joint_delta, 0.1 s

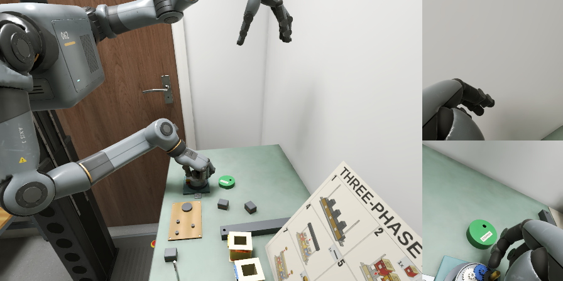R joints -4 25 -49 111 -19 -73 77, 433 -91 46, 0 12 -99, 95 -32 -4, 9, tips 17 28 108, 25 64 109, 6 44 70, -13 41 63. L joints 95 21 -50 62 -127 92 -128, 631 -109 485, 0 -1 -100, -100 0 0, 96, tips 17 13 122, 29 -106 123, 6 -107 125, -18 -107 121. Torso joints 771. Camera 450 -728 550, 4 87 -49, 100 -8 -6

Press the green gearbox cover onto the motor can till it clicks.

R499500500503499498499499t500501500i500500500m500500503r500500503
